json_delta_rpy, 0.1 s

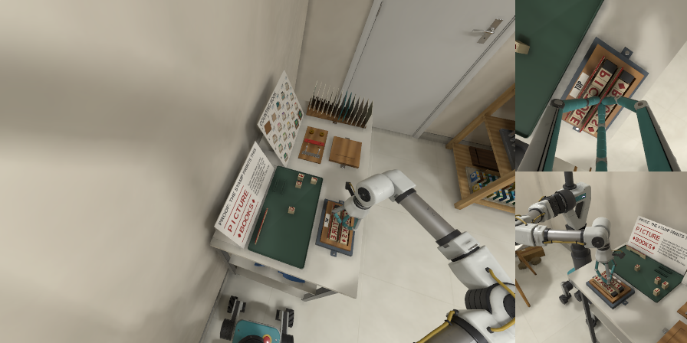R 570 -268 61, 2 0 -100, -9 -100 0, 2, tips 0 -9 200, 5 4 199, -5 4 199. Camera 188 6 935, 53 11 -84, 20 -98 -1

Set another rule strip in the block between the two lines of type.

{"arm": {"grip": 0.00, "index": {"index_x": 1.4, "index_y": 1.5, "index_z": 0.2}, "middle": {"middle_x": -0.7, "middle_y": 1.6, "middle_z": 0.9}}}
